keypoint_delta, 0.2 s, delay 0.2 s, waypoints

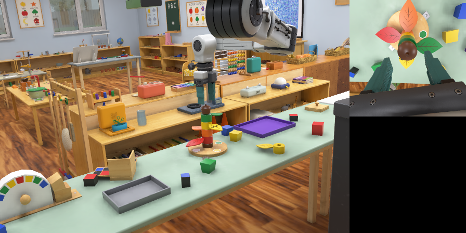R 108 340 1379, 0 100 0, 68 0 74, 62. Base. Camera 1368, -2 28 96, 100 7 0

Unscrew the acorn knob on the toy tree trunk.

R496523503504501505497501498 B500501500
